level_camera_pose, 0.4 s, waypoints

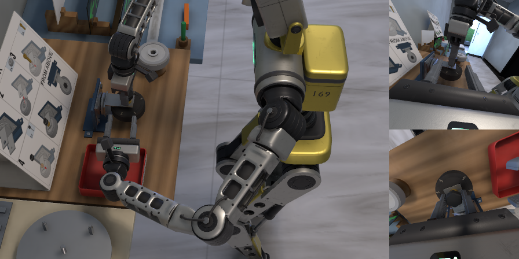R -154 1465 1149, 0 100 0, -21 0 -98, 34. L -159 1438 1041, 4 0 100, 100 0 -4, 54. Base. Camera 1576, 2 82 58, 100 -3 0
R462866537500600500479500402034 L460860510504500600600500496054 B500500500

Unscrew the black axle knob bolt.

R462866537500600500531500405044
